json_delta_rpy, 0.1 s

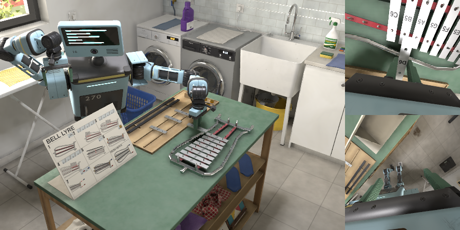R 361 -238 385, 0 0 -100, 0 -100 0, 110. L 563 432 88, 0 -1 -100, 54 -84 1, 24. Base. Camera 2046 -290 1145, -80 31 -51, 36 93 0

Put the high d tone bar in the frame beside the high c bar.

{"left": {"position": {"x": 7.2, "y": 21.9, "z": 0.0}, "grip": 0.00}}
